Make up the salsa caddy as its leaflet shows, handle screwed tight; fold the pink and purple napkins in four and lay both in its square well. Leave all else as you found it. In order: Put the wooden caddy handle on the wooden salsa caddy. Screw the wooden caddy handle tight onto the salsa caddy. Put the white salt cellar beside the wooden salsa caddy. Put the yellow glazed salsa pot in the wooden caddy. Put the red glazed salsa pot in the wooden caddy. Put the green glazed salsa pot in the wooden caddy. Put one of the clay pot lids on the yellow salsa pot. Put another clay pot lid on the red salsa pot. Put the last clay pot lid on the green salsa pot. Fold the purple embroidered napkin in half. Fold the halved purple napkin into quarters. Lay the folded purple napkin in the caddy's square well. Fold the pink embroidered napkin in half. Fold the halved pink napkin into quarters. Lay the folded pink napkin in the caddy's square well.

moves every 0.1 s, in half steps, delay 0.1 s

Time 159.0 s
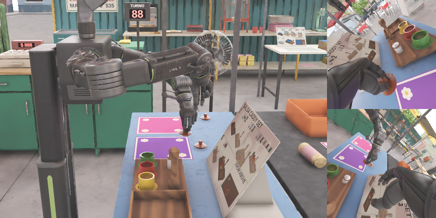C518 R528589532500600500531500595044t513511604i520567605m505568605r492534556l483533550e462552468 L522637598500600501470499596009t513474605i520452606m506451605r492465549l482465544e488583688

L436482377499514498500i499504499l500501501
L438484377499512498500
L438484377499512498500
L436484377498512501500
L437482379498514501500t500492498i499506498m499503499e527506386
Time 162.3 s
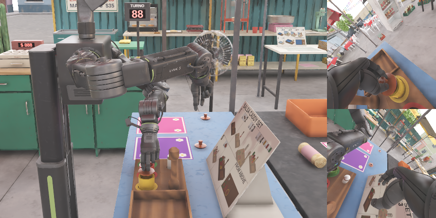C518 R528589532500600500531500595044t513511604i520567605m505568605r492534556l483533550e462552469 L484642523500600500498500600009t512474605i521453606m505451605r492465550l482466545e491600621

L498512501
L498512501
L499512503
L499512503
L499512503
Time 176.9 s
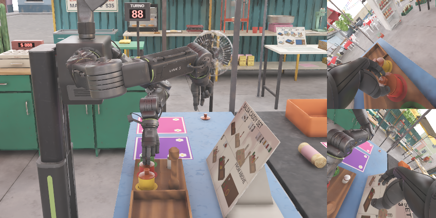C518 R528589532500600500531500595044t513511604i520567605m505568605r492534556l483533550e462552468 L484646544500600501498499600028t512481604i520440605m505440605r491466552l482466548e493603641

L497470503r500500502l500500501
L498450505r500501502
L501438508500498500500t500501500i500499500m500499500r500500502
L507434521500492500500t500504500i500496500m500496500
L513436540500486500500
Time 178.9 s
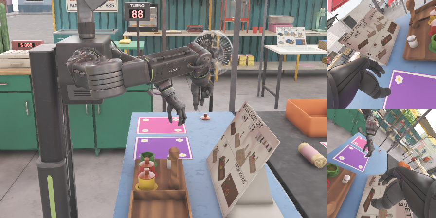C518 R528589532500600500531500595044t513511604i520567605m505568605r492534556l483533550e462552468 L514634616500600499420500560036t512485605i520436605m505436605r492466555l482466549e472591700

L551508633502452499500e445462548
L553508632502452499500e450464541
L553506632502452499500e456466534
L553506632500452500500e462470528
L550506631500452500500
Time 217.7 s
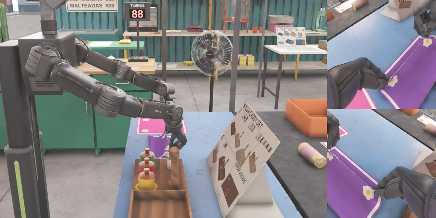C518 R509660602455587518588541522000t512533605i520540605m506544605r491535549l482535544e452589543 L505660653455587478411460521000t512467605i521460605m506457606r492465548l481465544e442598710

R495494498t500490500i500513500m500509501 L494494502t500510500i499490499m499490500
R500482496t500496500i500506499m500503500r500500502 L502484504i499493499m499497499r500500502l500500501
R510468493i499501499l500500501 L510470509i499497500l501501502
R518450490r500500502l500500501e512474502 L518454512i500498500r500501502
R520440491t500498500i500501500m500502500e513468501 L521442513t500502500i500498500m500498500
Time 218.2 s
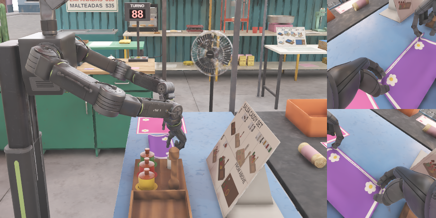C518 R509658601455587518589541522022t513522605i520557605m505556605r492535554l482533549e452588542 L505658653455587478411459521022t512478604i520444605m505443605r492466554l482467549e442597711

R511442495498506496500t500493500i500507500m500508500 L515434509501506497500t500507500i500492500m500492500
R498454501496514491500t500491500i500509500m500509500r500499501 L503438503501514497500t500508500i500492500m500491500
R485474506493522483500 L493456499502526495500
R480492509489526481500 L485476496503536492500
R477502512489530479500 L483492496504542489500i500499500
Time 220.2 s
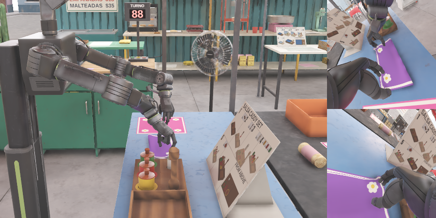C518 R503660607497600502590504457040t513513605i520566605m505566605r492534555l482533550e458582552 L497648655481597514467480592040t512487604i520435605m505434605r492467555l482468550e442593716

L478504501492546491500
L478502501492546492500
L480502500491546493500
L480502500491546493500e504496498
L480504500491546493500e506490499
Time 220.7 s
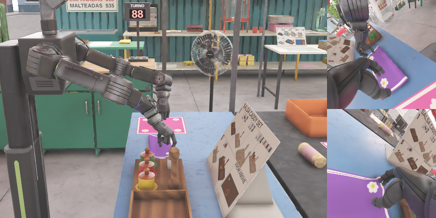C518 R502660607497600501590504457040t513513605i520566605m505566605r492534555l482533550e458582552 L494649655492599513498487599040t512487604i520435605m505434605r492467555l482468550e441594716

L480504500491546493500e511482500
L480504500489546494500e512482497
L481508502489544494500e510482498
L483524501489538496500e509490492
L486542502492528497500e510506483
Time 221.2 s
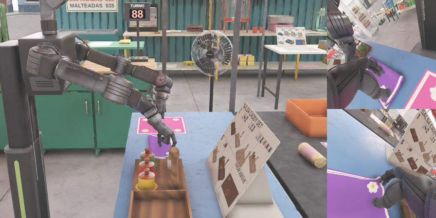C518 R502660607497600502590504457040t513513605i520566605m505566605r492534555l482533550e458582552 L490650655500600507531494595040t512487604i520435605m505434605r492467555l482468550e442591717

L491552500496518500500
L496548500
L496534500
L497516499
hold
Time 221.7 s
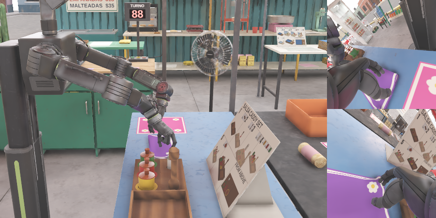C518 R502660607497600502590504457040t513513605i520566605m505566605r492534555l482533550e458582552 L489659655501600503543497590040t512487604i520435605m505434605r492467555l482468550e443593714

hold
hold
R500508500 L498508501
R502516504e505498515 L500516504
R501526506e505500522 L501526506
R502530506e504504524 L501530506
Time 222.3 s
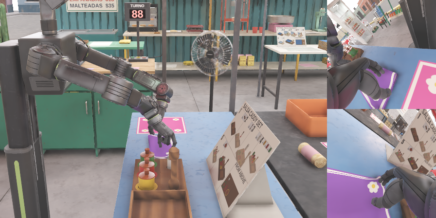C518 R503661607497600502590504457040t513513605i520566605m505566605r492534555l482533550e458582553 L489661655501600503543497590040t512487604i520435605m505434605r492467555l482468550e443594713

R499528503e502508519 L500528504
R498524501 L498524501
R497514499 L497514499
hold
R497504499
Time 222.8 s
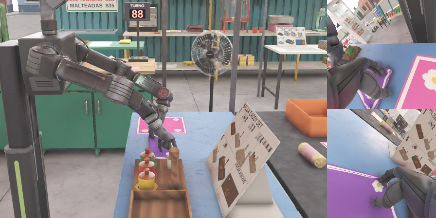C518 R503666608497600501590503457040t513513605i520566605m505566605r492534555l482533550e458583556 L490666656501600503543497590039t512487604i520435605m505434605r492467555l482468550e443596711

Lm500500501
hold
Rm500500501
Ri501500501
Li501499500
hold
R498504501501496502500 L496504500502496499500m501500500
R501504502501490502500 L488504498502492499500
R502504504501484502500i500501500 L477504497502484499500
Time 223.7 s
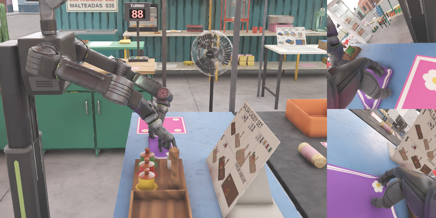C518 R503666608498600501590503457040t513513605i520565606m505565605r492534555l482533550e458583556 L489666656501600503543497590039t512487604i520435605m505435605r492467555l482468550e443596711

R503504507501476502500m500502501 L465504494502476499500i500498501m500499501
R505504511501468502500 L454504489502466499500
R508504514501460502500 L447506484500460500500i500497501m500498501
R510504518500456500500m500502500e503488497 L441506480500456500500
R509504520500452500500 L439506476500454500500e466496543
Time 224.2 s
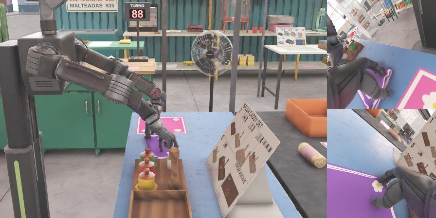C518 R504666610497600501596503474040t513513605i520565606m505565605r492534555l482533550e458582555 L483666655502600504526496597038t512487604i520436605m506435605r492467555l482468550e437597719

R508504523500452500500i501501500 L440506474501454502500
R506504524501452502500 L442506471501454502500i501496500m500498501
R504504524501452502500 L443506468500454500500
R502504525501452502500 L444506467500452500500
R500504526501452502500i500502500 L447506464500452500500
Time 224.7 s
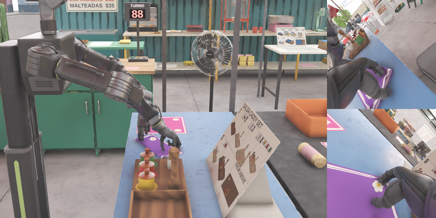C518 R506666614497600500600503507040t513513605i520565605m505566605r492534555l482533550e459580555 L472666649500600504493496600039t512487604i520435605m505435605r492467555l482468550e431596726

R499504529501452502500e506488513 L451506462499452503500m500497501
R498504531501452502500e508486518 L454506459500454500500
R497504532500452500500i501501500e507484521 L458506459500454500500
R493504534500452500500m500501501e507490521 L460506458500454500500
R490504533500452500500e504494520 L464506457501452502500
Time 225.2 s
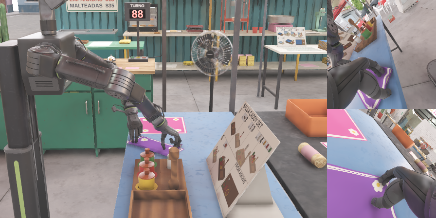C518 R507666620497600499592503539040t513513605i520566605m505566605r492534555l482533550e460577557 L462666642499600503461497592040t512487604i520434605m505435605r492467555l482468550e425602727

R488504533501454502500e504500518 L467506455501452502500
R487504534501454502500e502500521 L471506454502452499500
R485504535499452503500e505500526 L474506455502452499500
R482504534499452503500e505492533 L477506453502452499500i500499500
R480504535500454500500m501502501e506490534 L481506456501454502500
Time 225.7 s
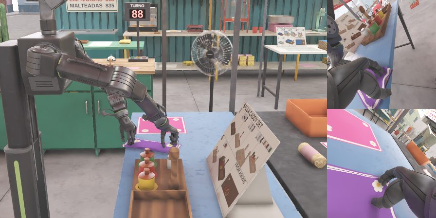C518 R505666627498600498574503567040t513513605i520566605m505565605r492534555l482533550e461576560 L456666633498600502433497574040t512487604i520433605m505434605r492467555l482468550e419613721

R479504533500458500500m501503501e505494531 L485506461501458502500
R483504527500464500500e501502522 L488504468501464502500
R485504520500472500500e498510510 L491504474500472500500
R488504512500482500500i500501501e497512503 L494504481500480500500
R490504507 Li501500501
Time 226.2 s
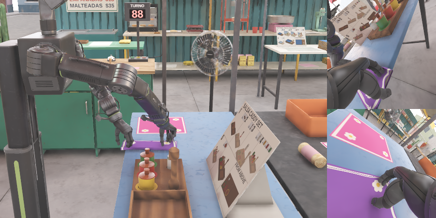C518 R502666634499600497552503585040t513513605i520566605m506565605r492534555l482533550e462575565 L453666626497600501415497552040t512487604i520434605m505434605r492467555l482468550e415622710

hold
R494504501499498503500i500501500m500502501 Li501500500
hold
R496504500m499502501
hold
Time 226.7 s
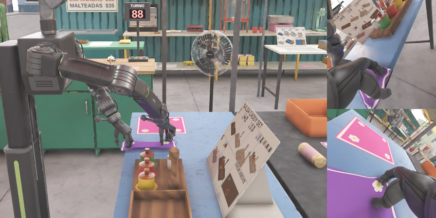C518 R502666635499600498549503587041t513513605i520566606m506566605r492534555l482533550e461576565 L453666624498600501412498548040t512487604i520434605m505434605r492467555l482468550e414623708

Rm500501501
Li500501500
hold
hold
hold
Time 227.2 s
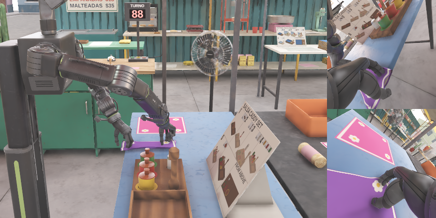C518 R502666635499600498548503587040t513513605i520566606m505566605r492534555l482533550e461576565 L453666624498600501412498548040t512487604i520434605m505434605r492467555l482468550e414623708

hold
R495502498 L498502501
R495488498i500500499e500500489 L498490501i499501500
R490474498e499496478 L498474505
R472462490498506501500m500501500e495494454 L500460524503496501500
R446458480498512501500i500500501m500499499e490494432 L500456550502492499500m500501499
R413468466500522500500i500500501e479514411 L499470577500488500500m500502499
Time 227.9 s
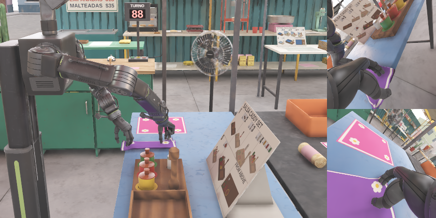C518 R500662634498600497550504587041t513513605i520566605m505567606r492534555l482533550e461575562 L453662626497600502412497547040t512487604i519435605m505432606r492467555l482468550e415623709

R389482457500528500500 L499490588500486500500
R376492451502534499500 L500514570500488500500
R372496451502536499500 L499532544
R371496449502536499500e448552425 L500540520
R371498449500534500500 L499538507
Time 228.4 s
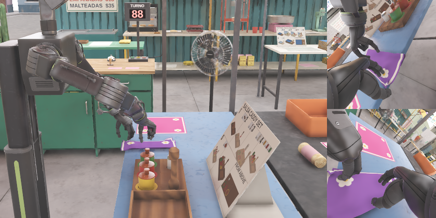C518 R477659625498600497567503574041t513513605i520566606m505566605r492534555l482533550e454582542 L453663640497600501409497540040t512487604i519435605m505434605r492467555l482468550e410618721

R380502454500532500500 L498526501
R396508460499528503500 L498514501
R424522472499520503500 Li501499500
R455536482
R479542492
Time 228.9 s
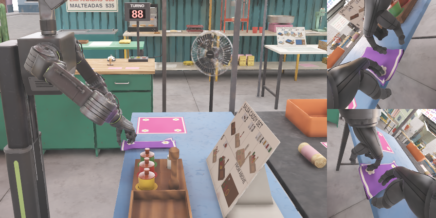C518 R456660617497600498580503560041t513513605i520566606m505566605r492534555l482533550e444592532 L453666640498600501408498540039t512487604i520435605m505434605r492467555l482468550e408618721

R490540498
R496526500500500500500e499510507
R496514500
R493506499 L494504501i500498501
R489504500 L489504500
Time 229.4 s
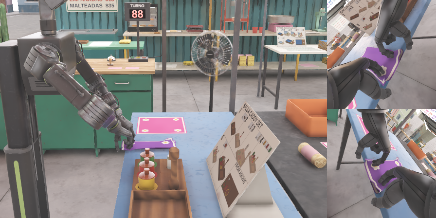C518 R454666617497600498581503559040t513513605i520566605m505566605r492534555l482533550e442596532 L454666640498600501408498540039t512487604i520435605m505435605r492467555l482468550e408618721

R487504499 L485504500
R484504498500500500500 L484506498i501499500m500500501
R486502497504500494500i500499500 L487504499498500496500
R490500498508500488500 L489502500494500487500
R492502497516500478500 L490504502490500476500e468498516
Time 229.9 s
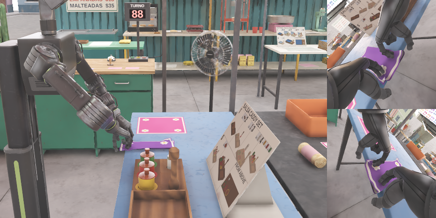C518 R452666617500600500581501559041t513513605i520566605m505566605r492534555l482533550e441597532 L452666640500600500408499540041t512487604i520433606m505434605r492467555l482468550e407619722

R494504496522500471500 L490506502487500464500i500501500e454498520
R492508497526500465500 L490508502483500457500
R492510497529500461500 L492510501481500456500
R494512496529500461500 L494512501481500456500m500500499
R494514496529500461500t500501500i500499500e444536483 L494512501480500454500t500499500i499501500m500502499
